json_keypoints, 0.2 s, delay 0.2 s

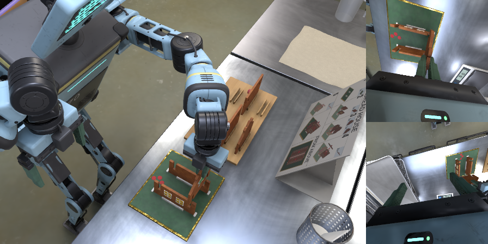R 379 -311 428, 1 0 -100, 0 100 0, 110. L 586 -32 190, 1 1 -100, 100 0 1, 7. Base. Camera 767 -546 1045, -29 57 -77, 85 52 7
{"right": {"points": [377.5, -311.5, 548.1, 378.6, -376.0, 427.9, 378.5, -246.0, 428.4]}, "left": {"points": [585.4, -33.2, 309.7, 599.9, -32.3, 189.8, 572.4, -32.2, 189.6]}, "base": [0.0, 0.0, 0.000]}

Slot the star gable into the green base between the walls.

{"right": {"points": [377.6, -311.6, 547.9, 378.7, -376.1, 427.6, 378.6, -246.1, 428.1]}, "left": {"points": [584.6, -31.4, 282.5, 597.8, -31.2, 162.4, 570.0, -31.2, 162.6]}, "base": [-0.1, 0.2, 0.000]}
